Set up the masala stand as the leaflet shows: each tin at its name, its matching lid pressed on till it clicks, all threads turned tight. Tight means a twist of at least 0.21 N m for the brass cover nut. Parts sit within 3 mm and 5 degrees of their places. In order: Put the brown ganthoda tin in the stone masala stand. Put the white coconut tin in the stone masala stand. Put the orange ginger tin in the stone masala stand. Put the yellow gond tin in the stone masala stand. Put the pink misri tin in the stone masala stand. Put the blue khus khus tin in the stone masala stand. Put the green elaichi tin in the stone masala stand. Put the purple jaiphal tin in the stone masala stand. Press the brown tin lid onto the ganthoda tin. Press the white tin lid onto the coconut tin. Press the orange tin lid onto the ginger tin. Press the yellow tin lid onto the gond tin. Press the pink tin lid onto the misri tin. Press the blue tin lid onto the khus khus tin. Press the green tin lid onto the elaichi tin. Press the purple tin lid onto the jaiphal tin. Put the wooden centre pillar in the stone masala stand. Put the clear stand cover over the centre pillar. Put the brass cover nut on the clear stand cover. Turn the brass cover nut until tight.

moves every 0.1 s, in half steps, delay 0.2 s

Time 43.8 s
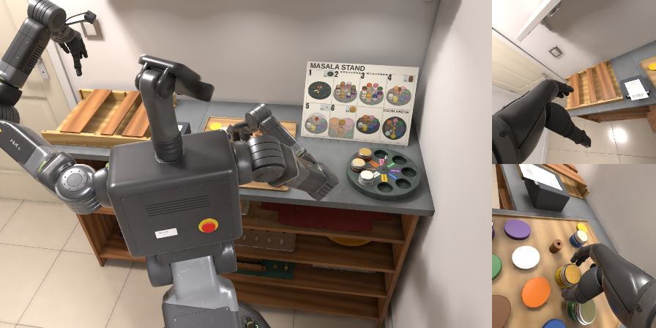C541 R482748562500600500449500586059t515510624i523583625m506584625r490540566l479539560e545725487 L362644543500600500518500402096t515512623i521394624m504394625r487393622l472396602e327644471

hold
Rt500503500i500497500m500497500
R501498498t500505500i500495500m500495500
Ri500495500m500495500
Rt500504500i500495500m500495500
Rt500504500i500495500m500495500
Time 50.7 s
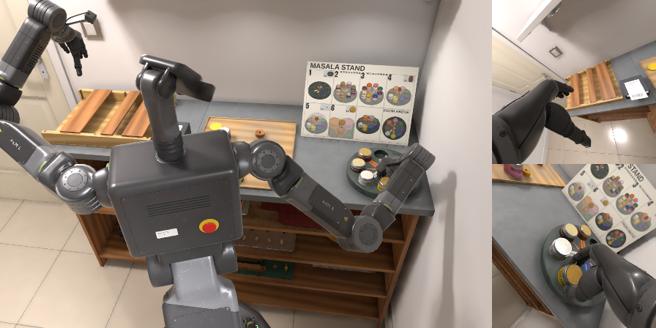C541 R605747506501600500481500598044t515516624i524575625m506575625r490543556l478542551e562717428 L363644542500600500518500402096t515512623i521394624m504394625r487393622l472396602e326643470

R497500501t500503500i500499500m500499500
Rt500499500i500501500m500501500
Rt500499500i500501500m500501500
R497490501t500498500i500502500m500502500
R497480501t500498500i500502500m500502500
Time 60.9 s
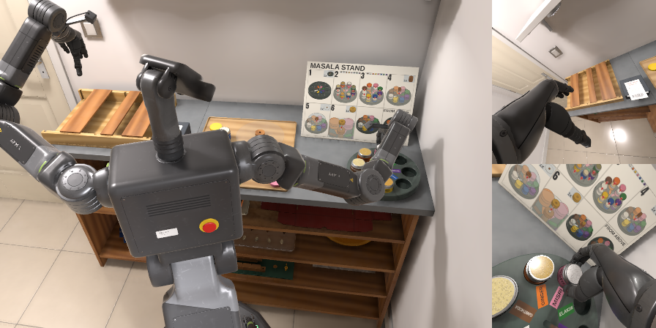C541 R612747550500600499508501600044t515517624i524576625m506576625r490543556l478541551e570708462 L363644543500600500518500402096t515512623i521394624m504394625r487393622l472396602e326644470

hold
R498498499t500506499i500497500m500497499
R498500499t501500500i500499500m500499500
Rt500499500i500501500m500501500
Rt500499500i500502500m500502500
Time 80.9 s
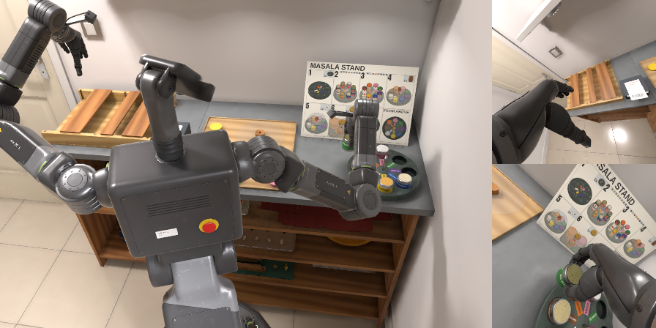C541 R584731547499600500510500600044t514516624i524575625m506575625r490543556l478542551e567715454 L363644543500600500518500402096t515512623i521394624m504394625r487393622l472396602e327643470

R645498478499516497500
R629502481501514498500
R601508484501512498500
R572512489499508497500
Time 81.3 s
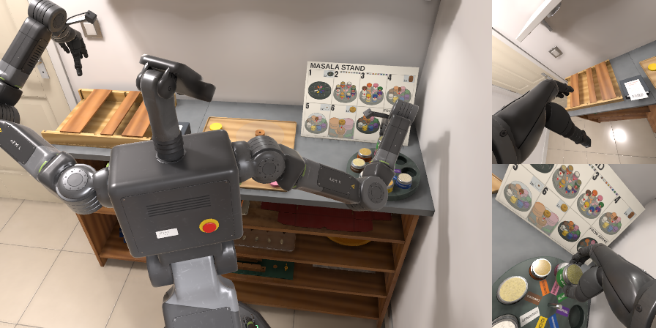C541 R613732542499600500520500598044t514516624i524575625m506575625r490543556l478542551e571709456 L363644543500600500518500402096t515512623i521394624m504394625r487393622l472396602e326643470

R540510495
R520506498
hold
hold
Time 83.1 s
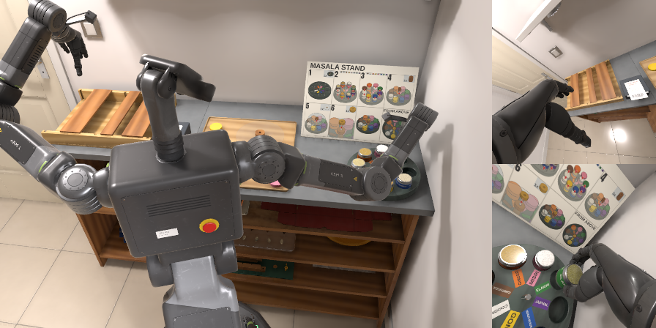C541 R627735541500600500525500597044t514516624i524575625m506575625r490543556l478542551e573703460 L363644543500600500518500402096t515512623i521394624m504394625r487393622l472396602e326644470

R498532499
R498528499
R496526499
R496522499
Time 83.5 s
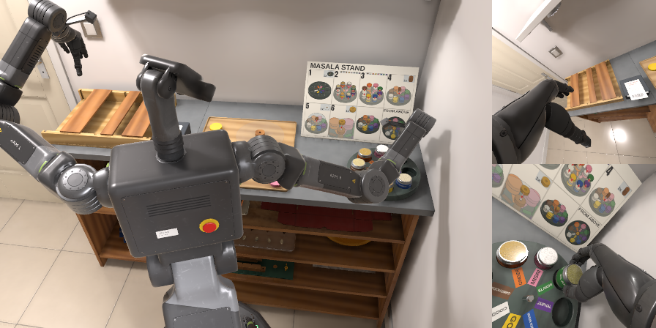C541 R627741541500600501525499597044t514516624i524575625m506575625r490543556l478542551e572706460 L363644543500600500518500402096t515512623i521394624m504394625r487393622l472396602e326644470

R498520499
R500516500
R498512499
hold
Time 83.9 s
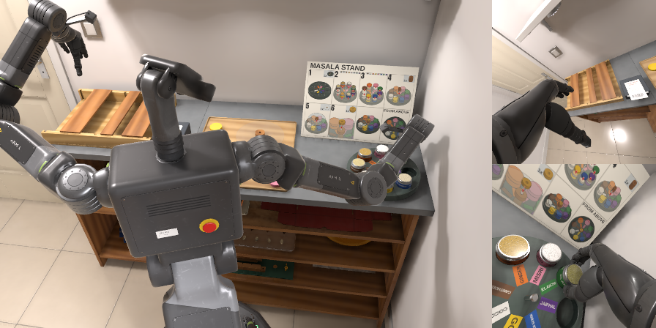C541 R627746541501600501525499597044t514516624i524575625m506575625r490543556l478542551e571708460 L363644543500600500518500402096t515512623i521394624m504394625r487393622l472396602e326644470

R498500499
hold
hold
hold
hold
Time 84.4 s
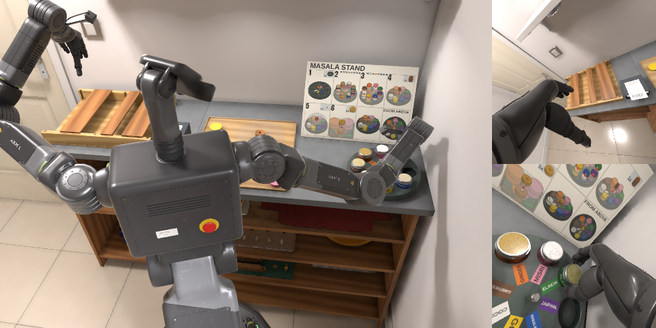C541 R627747541500600501525499597044t514516624i524575625m506575625r490543556l478542551e571708460 L363644543500600500518500402096t515512623i521394624m504394625r487393622l472396602e326644470

R498498499t501509499i499496500m500495499
Rt500503500i500499500m500498500
Rt500499500i500501500m500501500
Rt500499500m500501500
R497492501t500498500i500502500m500502500
R496482501t500498500i500502500m500503500
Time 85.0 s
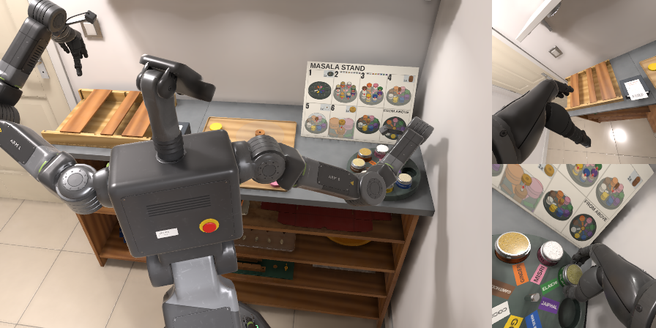C541 R627747541500600501525499597047t515515625i524576626m506577626r490543556l478542551e571708460 L363644543500600500518500402096t515512623i521394624m504394625r487393622l472396602e326644470

R491458501t500495500i500506500m500506500r500499501l500499501
R483442500i500506500m500506500r500497503l500498504
R454438503r500498506l500499503
R422448507500498500500r500499504l501499505
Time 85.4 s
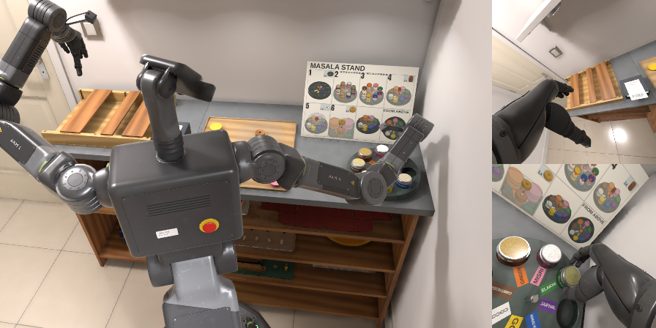C541 R626743541501600501525499597055t514511625i524581626m506581626r490542557l478541552e571708460 L363644543500600500518500402096t515512623i521394624m504394625r487393622l472396602e326644470

R384466511t501500500r500500503l501499504
R356484514499496502500r500500502l501499504e478540465
R339496514499496502500r500500502l500500502
R333498512499494502500r500500502
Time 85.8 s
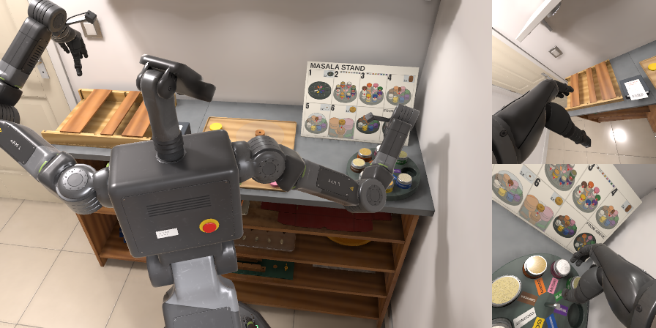C541 R607734543501600501524498597059t515509625i524583625m506584626r490540563l479539558e569713454 L363644543500600500518500402096t515512623i521394624m504394625r487393622l472396602e326644470

R332498510499494502500r500500502l500500501
R332500508r500500502
R333500506499496502500
R331498505499494502500
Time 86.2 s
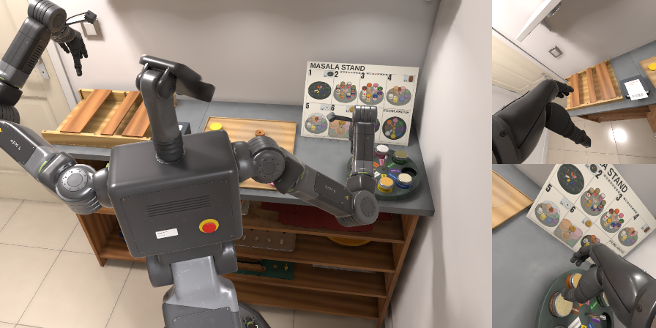C541 R579734545501600501521499598059t515510625i524583625m506584626r490540565l478539559e565718451 L362644543500600500518500402096t515512623i521394624m504394625r487393622l472396602e327644470

R332498502
R333498500499494502500
R332498497
R332498495500494500500
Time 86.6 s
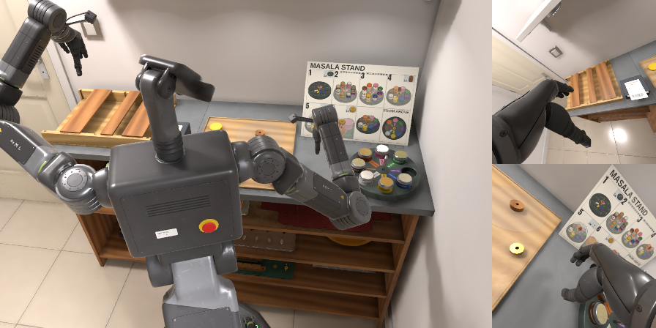C541 R544734545500600501518499598059t515510625i524583625m506584626r490540566l478539560e560723455 L362644543500600500518500402096t515512623i521394624m504394625r487393622l472396602e327643471

R334498492
R332498489497494501500
R333498487
R334500485499494502500
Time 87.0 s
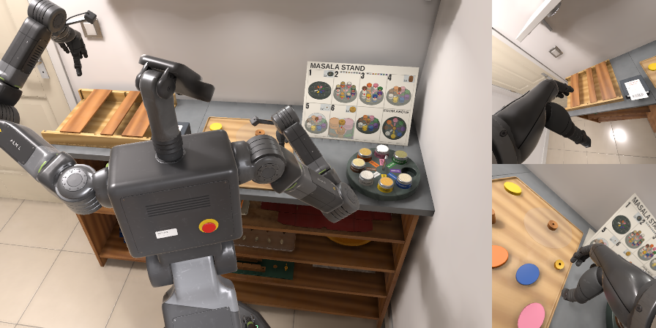C541 R516734544501600501515499599059t515510625i524583625m506584626r490540566l478539560e556726464 L362644543500600500518500402096t515512623i521394624m504394625r487393622l472396602e327643471

R334500483500494500500
R338498480500494500500
R355496480499494502500e425486589
R379498482e482434608
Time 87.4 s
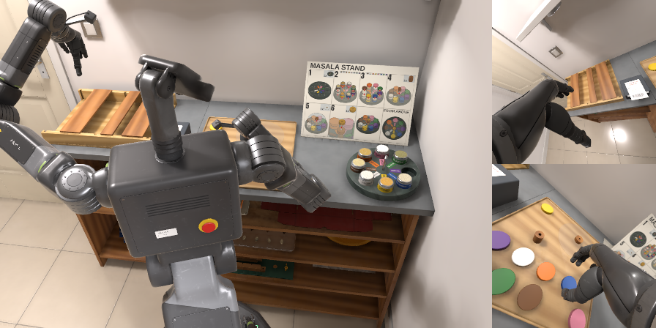C541 R481734541501600501512499599059t515510625i524583625m506584626r490540566l478539560e532734485 L362644543500600500518500402096t515512623i521394624m504394625r487393622l472396602e327643471

R400500485499496502500e505400620
R400508483e476410606
R391516479497496501500e440436583
R400524478e430462556
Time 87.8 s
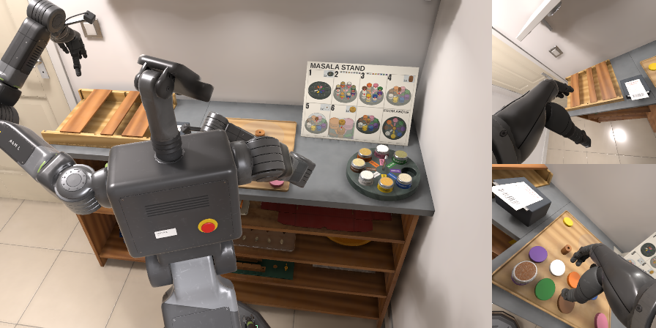C541 R461734538500600501510499600059t515510625i524583625m506584626r490540566l478539560e529724501 L362644543500600500518500402096t515512623i521394624m504394625r487393622l472396602e327644471

R422528482e439486530
R453522488
R477514492
hold
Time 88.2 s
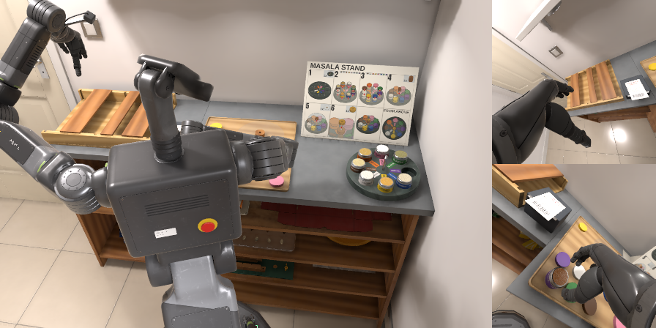C541 R442740534501600500508500600059t515510625i524583625m506584626r490540566l478539560e515716513 L362645543500600500518500402096t515512623i521394624m504394625r487393622l472396602e327644470

R501502498
hold
hold
hold
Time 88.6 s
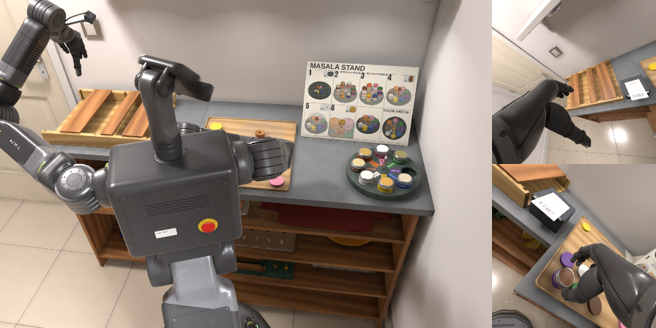C541 R441740534500600500508500600059t515510625i524583625m506584626r490540566l478539560e514716513 L362644543500600500518500402096t515512623i521394624m504394625r487393622l472396602e327643470

hold
hold
R505498498
R508498496
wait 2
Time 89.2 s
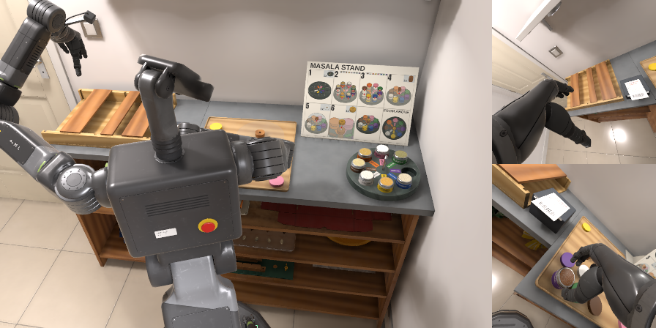C541 R441740534500600500508500600059t515510625i524583625m506584626r490540566l478539560e514716513 L362644543500600500518500402096t515512623i521394624m504394625r487393622l472396602e327643470

hold
R500504500
R500514500
R501530498
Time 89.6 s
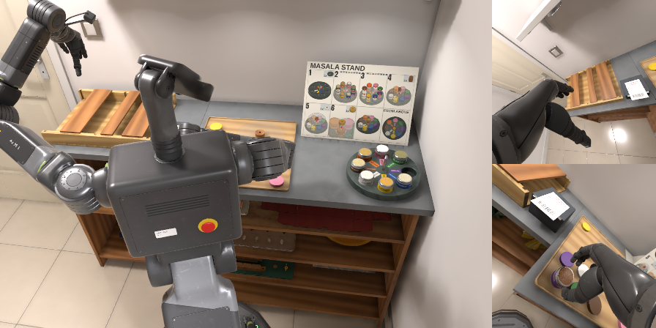C541 R442741534500600500508500600059t515510625i524583625m506584626r490540566l478539560e515717513 L362644543500600500518500402096t515512623i521394624m504394625r487393622l472396602e327643470

R501542498
R501538496
R501526498
R503512499
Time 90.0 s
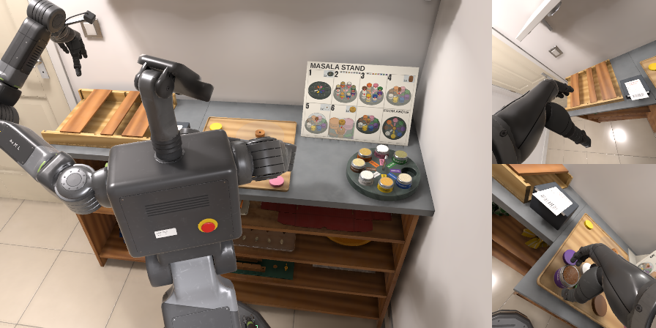C541 R441748534500600500508500600059t515510625i524583625m506584626r490540566l478539560e516719511 L362644543500600500518500402096t515512623i521394624m504394625r487393622l472396602e327643470

hold
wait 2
Rt500503500i500497500m500497500
Rt500505500i500495500m500495500
Ri500495500m500495500
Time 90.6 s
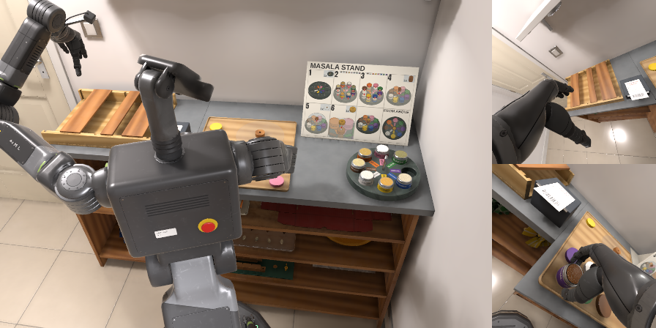C541 R441749534500600500508500600059t515510625i524583625m506584626r490540566l478539560e517720510 L362644543500600500518500402096t515512623i521394624m504394625r487393622l472396602e327643470

Rt500504500i500495500m500494500
Rt500504500i500495500m500495500
Rt500504500
Rm500497499
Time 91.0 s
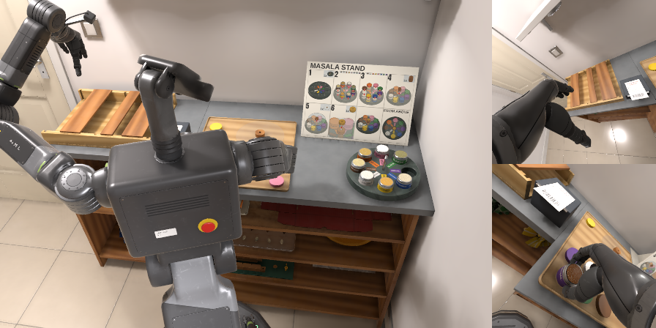C541 R441749534500600500508500600047t515515625i524576626m506577626r490540566l478539560e517720510 L362644543500600500518500402096t515512623i521394624m504394625r487393622l472396602e327643470

Rt501515498i499493499m500492498r500501498l501500498
R501496498t502525494i498488497m500488496r500500497
R501492498t501524495r500500497l501500497
R504482499t501521496i499489498r500500497
R516456501500502500500t501518497i499490499m500490498r500500497l501500497
R534430505500504500500t501516497i499492499m500491498r500500497e516468520
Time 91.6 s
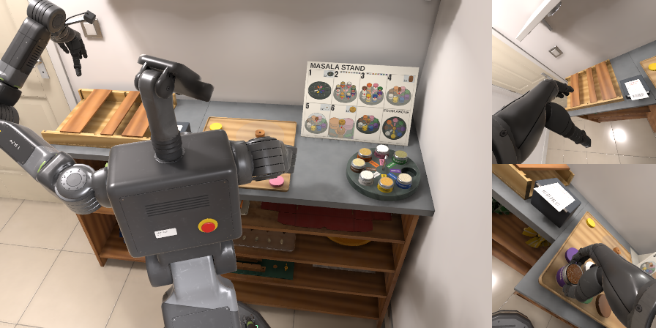C541 R441749534500600500508500600043t516517624i524575625m506575625r490540563l479539557e516720510 L362644543500600500518500402096t515512623i521394624m504394625r487393622l472396602e327643470

R571404516500512500500t500513498i499493499m500493498r500500497l500500498e553418543
R608394524500518500500t500511498i499494499m500494498r500501497l500500498e595372550
R646400531500524500500t500509499i499495499m500495499l500501498e636344528
R666422527500528500500t500509499e654342487
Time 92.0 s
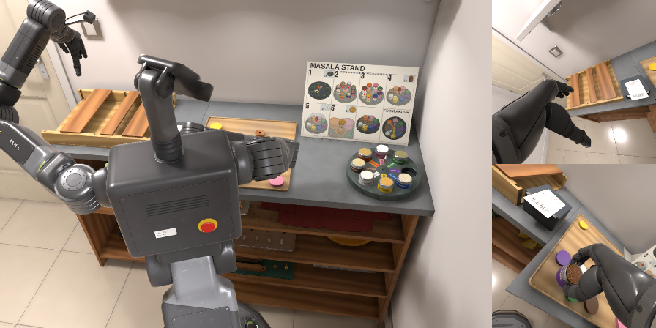C541 R447738535500600500511500599043t515517624i524575625m506575625r490540560l479539554e520713514 L362644543500600500518500402096t515512623i521394624m504394625r487393622l472396602e327643470

R676452524500530500500r499501499l500501499e661364445
R675478520498530499500t501511499l500501499e649406412
R674492515498530499500r500501499
R671496512500530500500m500494499r500501499l500501499
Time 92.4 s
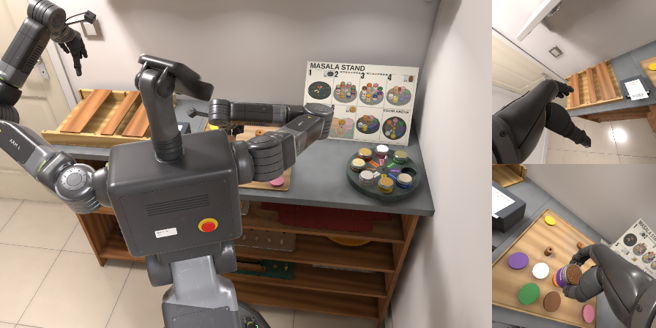C541 R480723542500600501530499595044t515516624i524575625m506575626r490541557l479540552e555681509 L362644543500600500518500402096t515512623i521394624m504394625r487393622l472396602e326643470

R669496507500530500500r500501499
R670498503500530500500r500501499
R670498499501530498500
R671496493501530498500
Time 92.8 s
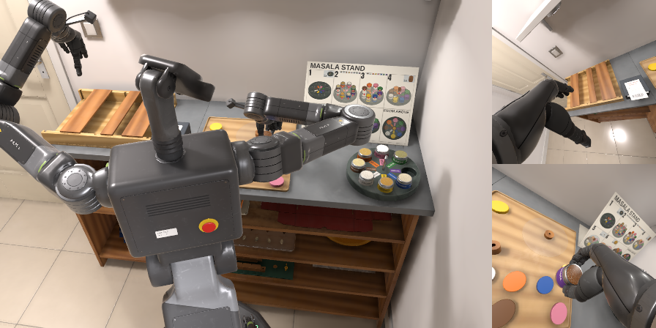C541 R509722544500600500546500589044t515516625i524575625m506575626r490542556l478541551e571676491 L362644543500600500518500402096t515512623i521394624m504394625r487393622l472396602e327644470

R669496488501530498500t500510499m500495499
R672496485500530500500t500509499i500496500
R670498480500530500500
R667496475501530498500r500500501e506466415
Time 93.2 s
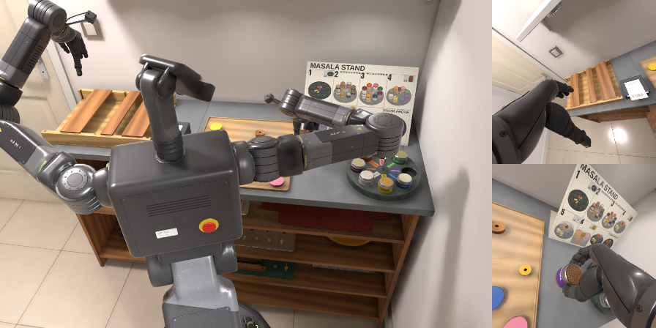C541 R541722543500600500563500578044t515516625i524575625m506575626r490543556l478542551e581666467 L362644543500600500518500402096t515512623i521394624m504394625r487393622l472396602e327643470

R667496470501530498500e501474429
R668496467501528498500t501508499m500496499l500500501e498478438
R669498463500528500500t501507499i499497499r500500501e496480450
R669498458501530498500r500499502l501499502e496486463
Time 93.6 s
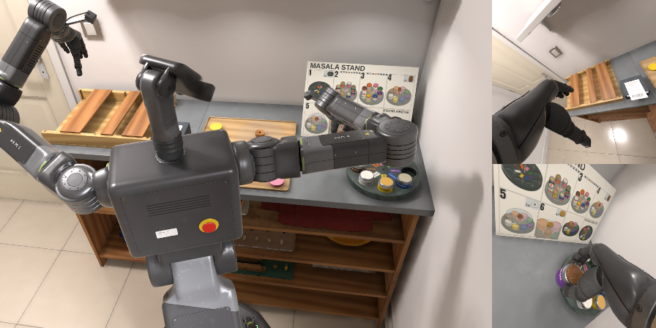C541 R574722539500600500577500564044t515516625i524575626m506575626r490543556l478542551e582659450 L363644543500600500518500402096t515512623i521394624m504394625r487393622l472396602e326643470

R664496455501530498500t500507499e496488473
R653496453501528498500t500511499i500495500m500495499e498494482
R633500457501524498500t500513498i500494499m500494498r499501499l500501499
R608506463501518498500t501514498r499501498
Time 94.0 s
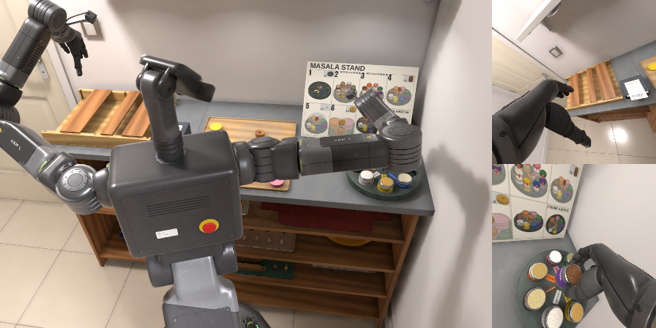C541 R610722531500600500588500547044t516515624i524575625m506575626r490542559l479541553e582656442 L363644543500600500518500402096t515512623i521394624m504394625r487393622l472396602e327643470

R572524474501512498500t501512498l500501498
R543542485501508498500t501511499r500501498
R516550495i499495500
R504544499
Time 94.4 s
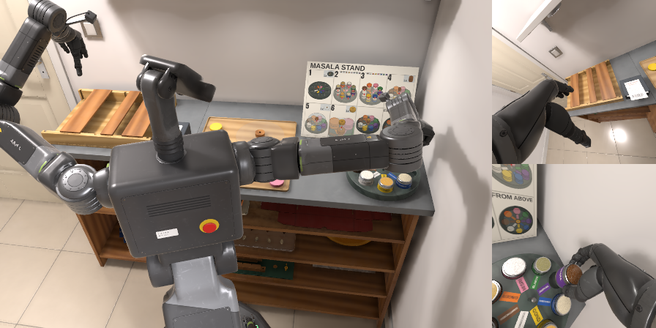C541 R630726524500600500593500536044t515516624i524575625m506575626r490543557l478542552e582656443 L363644542500600500518500402096t515512623i521394624m504394625r487393622l472396602e326644470

R498530499m500495499
R497516501t501510499
R497506501t500508499i499496499m500496499
R497500501t500507499i499497499r500499501l500500501
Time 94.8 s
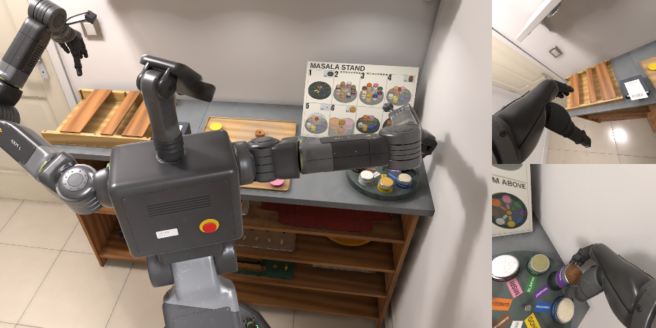C541 R632733524500600500594500535044t515516625i524575626m506575626r490543556l478542551e582657445 L363644543500600500518500402096t515512623i521394624m504394625r487393622l472396602e326644470

Rr500499502l501499502
hold
R498496499t501512499i500495500m500495499
Rt501513498i500494499m500494498r500500499l500500499
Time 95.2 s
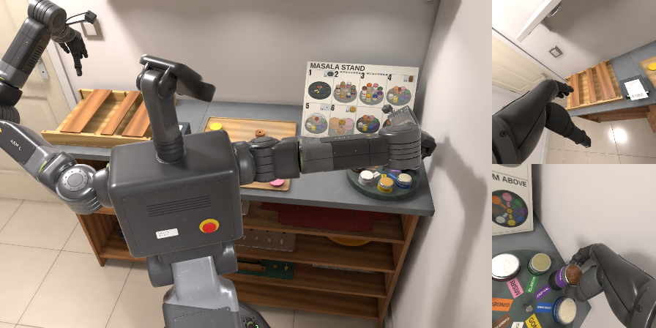C541 R632734524500600500594500535044t515515625i524575625m506575626r490542557l478541552e582658445 L363644543500600500518500402096t515512623i521394624m504394625r487393622l472396602e326644470

Rt501513498r500501498l500501499
R494496500t500511499i499495499m500494499l500501499
R493496502t500510499m500495499
Rl500500499
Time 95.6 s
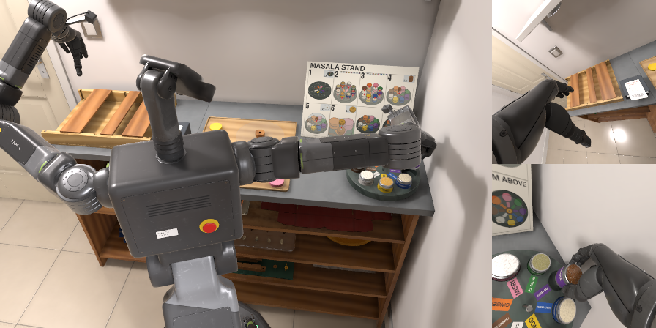C541 R632734524500600500594500535044t516516624i524575625m506575625r490542557l478541552e582658445 L363644543500600500518500402096t515512623i521394624m504394625r487393622l472396602e326644470

Rt501509499
Ri499496500
Rl501500500
Rm500496499l501500501
